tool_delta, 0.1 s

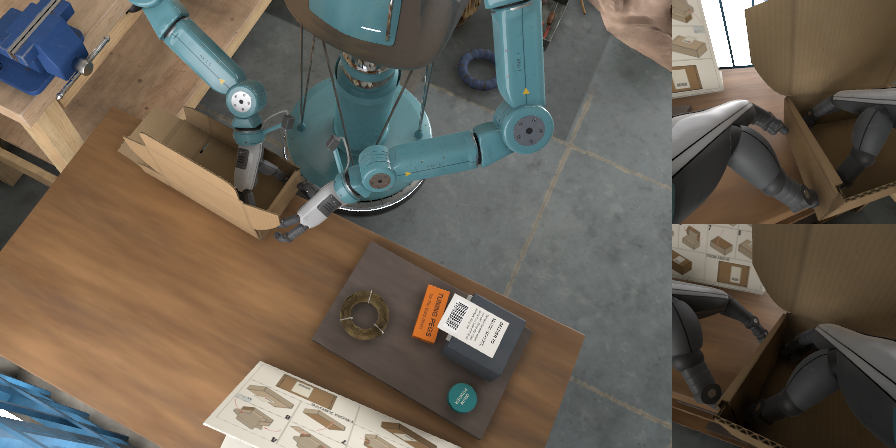R -96 1226 559, 46 85 -27, -54 3 -84, 86, tips 25 -3 124, 23 96 126, 4 98 125. L -56 1212 536, -58 75 32, 46 -2 89, 92, tips 17 9 122, 23 -91 127, 4 -106 125. Base. Camera 1252, 3 92 38, 100 -3 0

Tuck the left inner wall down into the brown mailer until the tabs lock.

R510500472499498501499t502501501i499501500m500500500 L502500501501500499504t504499500i499489498m500500500 B500500500
